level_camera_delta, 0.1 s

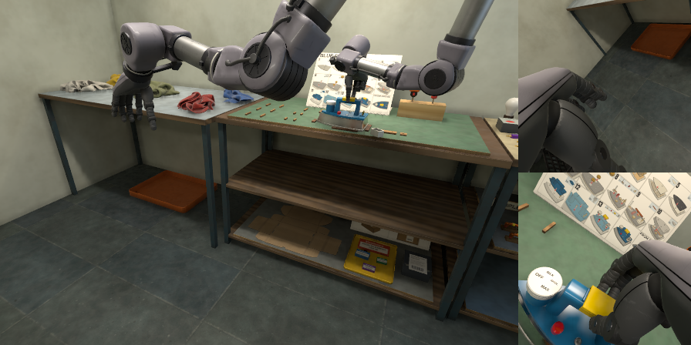R 373 233 1206, -3 100 4, 47 -2 88, 25, tips 14 26 123, 22 66 124, 5 66 122, -12 43 56, -28 40 51. L -309 211 757, 0 100 0, 68 0 -74, 96, tips 15 12 123, 26 -105 124, 5 -106 125, -16 -106 122, -40 -102 103. Base. Camera 1141, 0 43 90, 100 -1 0

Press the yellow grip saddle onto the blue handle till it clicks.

R500516496498499500485t509550473i498475490m500479491r500500500l500500500 L500499499500500500500
